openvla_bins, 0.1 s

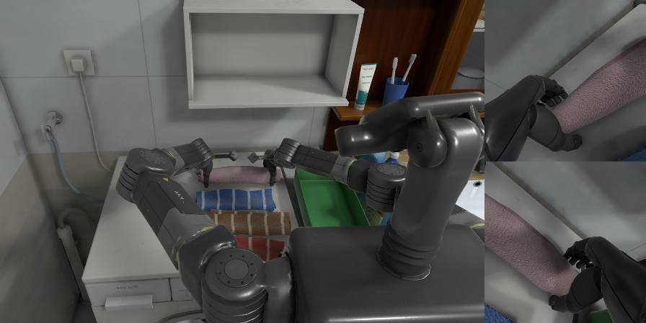R 95 45 1264, -5 72 69, -15 -69 70, 65, tips 15 7 124, 21 88 126, 4 87 125, -13 87 121, -27 89 109. L -123 48 1248, -4 72 69, 7 69 -72, 66, tips 15 -6 125, 21 -87 126, 4 -86 126, -13 -87 122, -27 -85 109. Base. Camera 786, 3 -82 -58

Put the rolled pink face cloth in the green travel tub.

128 128 128 128 128 128 153 128 130 128 128 127 128 128 126 128 128 126 128 128 128 128 128 128 128 128 128 128 157 128 126 128 128 129 128 128 130 128 128 130 128 127 131 128 128 128 128
